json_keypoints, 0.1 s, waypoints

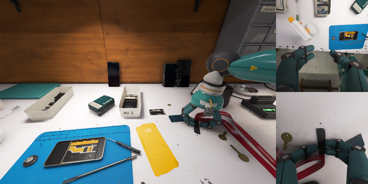R 480 -227 750, 1 2 -100, 41 91 3, 16, tips 0 -19 130, 12 14 131, -12 15 131. L 372 385 1045, 0 0 -100, 1 -100 0, 39, tips 0 29 145, 12 -28 146, -12 -28 147. Base. Head -1 29. Camera 199 -1 1048, 88 -1 -48, -1 -100 0
{"right": {"points": [478.7, -229.6, 870.0, 472.9, -243.4, 749.6, 487.7, -210.6, 750.5], "thumb": [0.0, -18.6, 129.6], "index": [11.5, 14.3, 130.6], "middle": [-11.5, 14.6, 130.6]}, "left": {"points": [371.4, 385.1, 1164.6, 372.3, 355.0, 1044.7, 371.6, 414.4, 1044.5], "thumb": [0.0, 28.8, 145.3], "index": [11.5, -27.7, 146.4], "middle": [-11.5, -27.8, 146.8]}, "base": [0.0, 0.0, 0.000], "head": [-0.010, 0.498]}

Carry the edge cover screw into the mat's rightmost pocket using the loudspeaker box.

{"right": {"points": [479.2, -229.8, 881.7, 476.4, -236.8, 761.4, 485.2, -217.5, 762.0], "thumb": [0.0, -16.7, 128.3], "index": [11.5, 12.8, 130.3], "middle": [-11.5, 13.1, 130.6]}, "left": {"points": [371.5, 385.8, 1164.4, 372.0, 354.4, 1044.9, 371.4, 413.7, 1044.0], "thumb": [0.0, 28.0, 145.2], "index": [11.5, -28.4, 146.7], "middle": [-11.5, -27.2, 146.5]}, "base": [0.1, -0.1, 0.000], "head": [-0.010, 0.487]}
